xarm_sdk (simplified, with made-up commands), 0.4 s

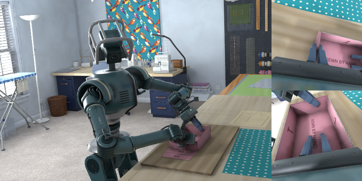R 465 -44 29, 2 86 -52, 100 -1 2, 24. L 481 100 54, 67 -2 -74, -1 -100 1, 6. Base. Camera 993 -1512 639, -47 86 -21, 88 47 -8
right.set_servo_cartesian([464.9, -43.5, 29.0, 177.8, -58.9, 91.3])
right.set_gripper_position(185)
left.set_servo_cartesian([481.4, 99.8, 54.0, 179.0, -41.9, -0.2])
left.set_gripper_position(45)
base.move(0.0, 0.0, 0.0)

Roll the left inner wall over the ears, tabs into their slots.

right.set_servo_cartesian([462.8, -43.2, 24.6, 180.9, -58.9, 88.7])
right.set_gripper_position(224)
left.set_servo_cartesian([483.9, 99.5, 29.6, 178.5, -42.2, 0.2])
left.set_gripper_position(50)
base.move(0.0, -0.1, 0.0)
